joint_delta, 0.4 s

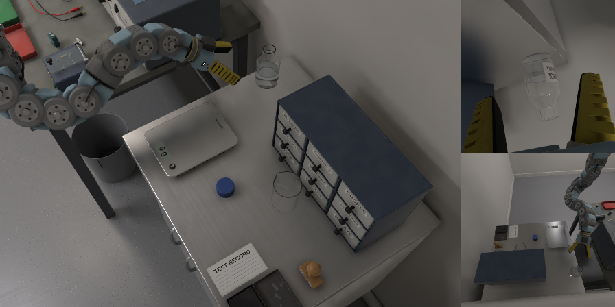R joints 9 1 20 31 18 -25 33, 682 -184 94, 75 -28 -60, 34 94 0, 92. Torso joints 270. Camera 244 -932 1072, 25 44 -86, 86 -51 -2

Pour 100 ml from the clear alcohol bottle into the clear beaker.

R449513497466489524482500
